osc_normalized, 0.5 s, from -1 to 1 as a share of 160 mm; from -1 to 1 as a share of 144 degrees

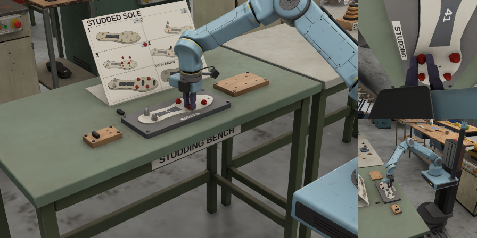R 652 149 918, 0 -1 -100, 99 17 0, 16. Base. Camera -480 1065 1608, 71 -54 -45, -62 -79 -3

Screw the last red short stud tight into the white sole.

[0.021, 0.043, -0.001, 0.004, -0.002, -0.391, 1.00, 0.000, 0.000, 0.000]
